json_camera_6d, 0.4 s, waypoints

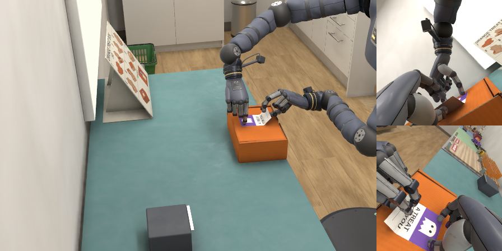R 189 -28 1758, 11 86 51, 8 50 -86, 24, tips 15 20 125, 15 73 125, 6 44 74, -10 40 66, -22 39 59. L 271 -48 1759, -79 60 10, 57 67 47, 15, tips 14 -32 123, 24 -62 125, 6 -62 125, -10 -42 59, -22 -41 53. Base. Camera 952, -4 -87 -50
{"right": {"position": [0.189, -0.028, 1.758], "rotation": [0.990, -0.137, 0.014, 0.082, 0.500, -0.862], "gripper": 0.024, "thumb": [0.015, 0.020, 0.125], "index": [0.015, 0.073, 0.125], "middle": [0.006, 0.044, 0.074], "ring": [-0.010, 0.040, 0.066], "little": [-0.022, 0.039, 0.059]}, "left": {"position": [0.271, -0.048, 1.759], "rotation": [-0.214, -0.432, 0.876, 0.569, 0.674, 0.471], "gripper": 0.015, "thumb": [0.014, -0.032, 0.123], "index": [0.024, -0.062, 0.125], "middle": [0.006, -0.062, 0.125], "ring": [-0.010, -0.042, 0.059], "little": [-0.022, -0.041, 0.053]}, "base": [0.000, 0.000, 0.000]}

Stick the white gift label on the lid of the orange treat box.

{"right": {"position": [0.189, -0.023, 1.762], "rotation": [0.989, -0.144, 0.013, 0.084, 0.499, -0.862], "gripper": 0.022, "thumb": [0.015, 0.021, 0.125], "index": [0.015, 0.073, 0.125], "middle": [0.006, 0.043, 0.074], "ring": [-0.010, 0.040, 0.066], "little": [-0.021, 0.039, 0.059]}, "left": {"position": [0.277, -0.046, 1.759], "rotation": [-0.226, -0.439, 0.870, 0.568, 0.666, 0.483], "gripper": 0.029, "thumb": [0.015, -0.020, 0.124], "index": [0.024, -0.065, 0.125], "middle": [0.006, -0.064, 0.125], "ring": [-0.010, -0.041, 0.064], "little": [-0.022, -0.040, 0.058]}, "base": [0.000, 0.000, 0.000]}
